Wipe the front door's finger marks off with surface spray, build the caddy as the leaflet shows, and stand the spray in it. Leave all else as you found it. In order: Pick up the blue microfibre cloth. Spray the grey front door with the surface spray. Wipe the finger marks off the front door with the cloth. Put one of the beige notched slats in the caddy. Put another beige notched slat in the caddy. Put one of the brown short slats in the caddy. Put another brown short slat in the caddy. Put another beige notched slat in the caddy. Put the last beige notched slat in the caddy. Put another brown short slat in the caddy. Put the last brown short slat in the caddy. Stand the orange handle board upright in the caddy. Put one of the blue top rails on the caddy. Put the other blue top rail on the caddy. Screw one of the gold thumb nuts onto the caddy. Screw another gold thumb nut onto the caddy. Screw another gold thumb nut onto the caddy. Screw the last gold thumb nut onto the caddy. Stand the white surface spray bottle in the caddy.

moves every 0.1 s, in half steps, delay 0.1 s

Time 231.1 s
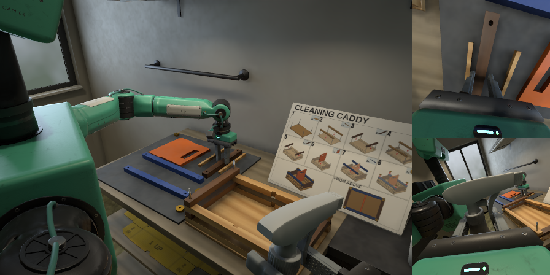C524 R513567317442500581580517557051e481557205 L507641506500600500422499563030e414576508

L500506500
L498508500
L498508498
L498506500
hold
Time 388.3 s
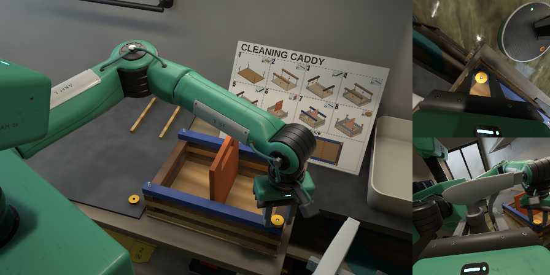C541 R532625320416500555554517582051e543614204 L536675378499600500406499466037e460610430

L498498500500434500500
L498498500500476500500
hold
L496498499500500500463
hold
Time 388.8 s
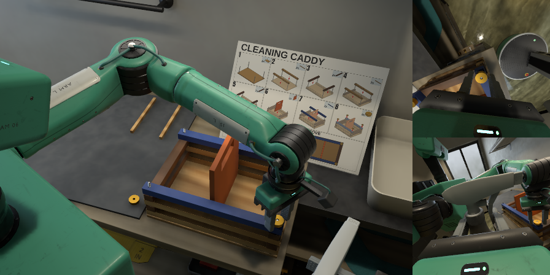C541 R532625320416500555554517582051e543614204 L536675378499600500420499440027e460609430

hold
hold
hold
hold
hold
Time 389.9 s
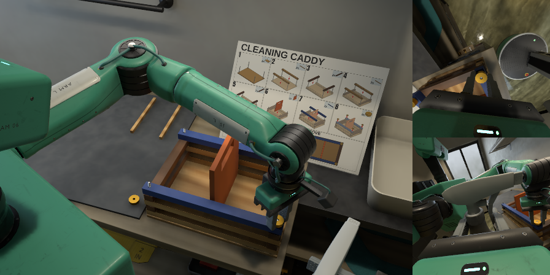C541 R532625320416500555554517582051e543614204 L536675378499600500413499451027e460609430

L496498501498610500500
L496498501498612500500
L496498501498614500500
L496498501498612498500
L496498501498612498500
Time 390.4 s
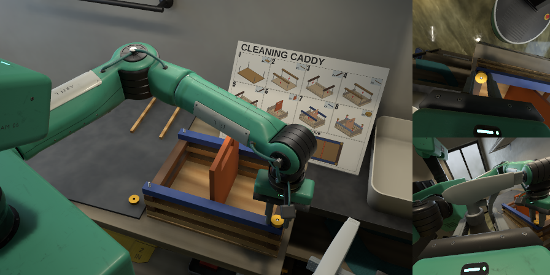C541 R532625320416500555554517582051e543614204 L536675378498600500412498548027e460612430

L496498501498612500500
L496498501498612500500
L496498501498612500500
L496496501498614498500
L496496501498612498500
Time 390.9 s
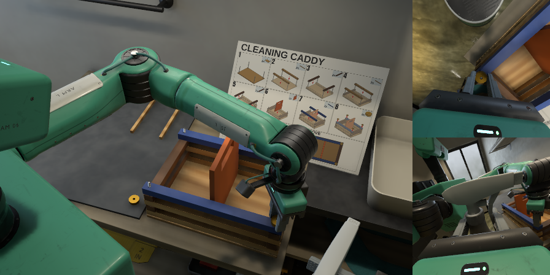C541 R532625320416500555554517582051e543614204 L536675378498600501497499600027e461615430

L496498501498612500500
L496498501498614500500
L496496501498612500500
L496496501498612502500
L496496501498612502500
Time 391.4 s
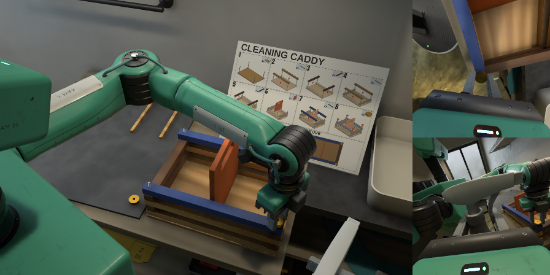C541 R532625320416500555554517582051e543614204 L536675378499600502584500555027e460616431

L496496501498612500500
L496496501500612500500
L496496501500612500500
L496496501500614500500
L496496501500612500500
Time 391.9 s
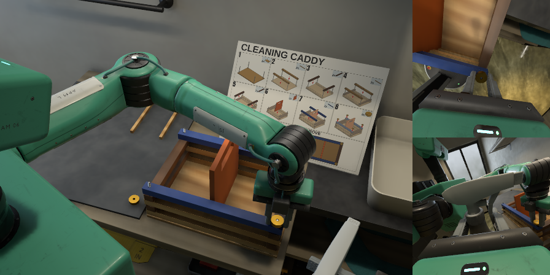C541 R532625320416500555554517582051e543614204 L536675378499600501590501457027e460618431

L496496501498612500500
L496496501498610500500
L496496501498612500500
L496496501498612500500
L496496501498612500500
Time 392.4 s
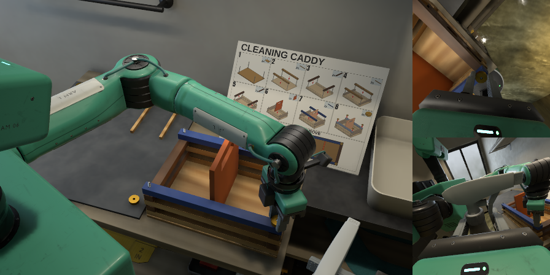C541 R532625320416500555554517582051e543614204 L536675378499600501510501400027e460619431

L496496501498606500510
L496496501498568500500
L496496501500524500500
L496496501500504500500
hold
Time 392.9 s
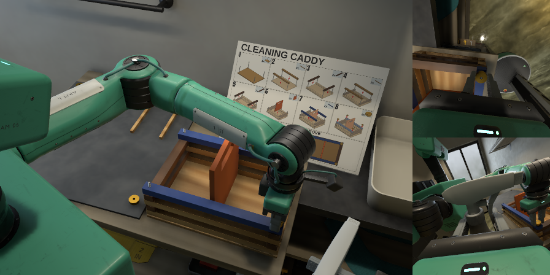C541 R532625320416500555554517582051e543614204 L536675378500600501460500408027e460619431

hold
L496498501500492500500
L498498500500454500500
L498498500500412500500
L496496499500392500500
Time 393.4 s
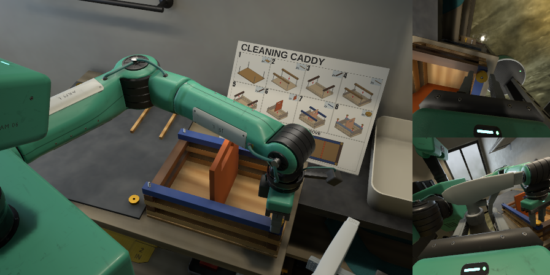C541 R532625320416500555554517583051e543614204 L536675378499600501491501400037e460619431

L496496499500388500500
L496498499502388500500
L498498500502390500500
L498498500500390500500
L496498499500390500500
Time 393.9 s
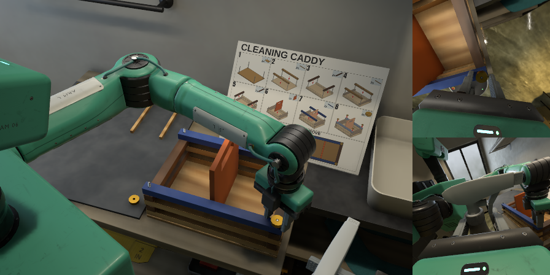C541 R532625320416500555554517582051e543614204 L536675378499600501581502441037e460618431

L496498501500388500500
L498498500502386500500
L498498500502388500500
L496498499502388500500
L496496499500388498500
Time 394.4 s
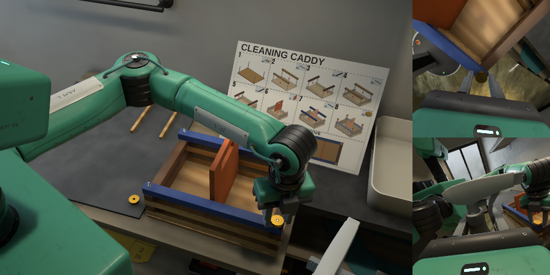C541 R532625320416500555554517582051e543614204 L536675378498600501592501538037e461617431

L496496499500386498500
L496498499502390500500e503486494
L498500500502390500500
L498498500500390500500
L496496499500388500500
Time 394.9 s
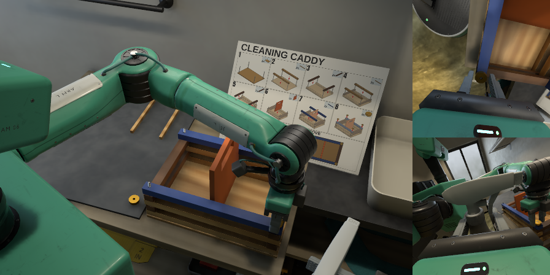C541 R532625320416500555554517583051e543615204 L536675378498600501515500599037e460614430

L496498501502388500500
L498498500502390500500
L498498500500388500500
L496498499500388500500
L496498499502388500500
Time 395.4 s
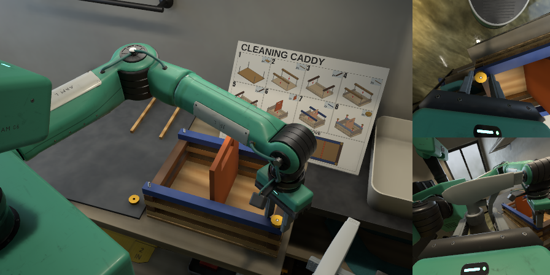C541 R532625320416500555554517582051e543615204 L536675378498600500423499564037e460612431

L498498500502388500500
L498498500502388500500
L496498499500388500500
L496498499500388500500
L498498502502396500500
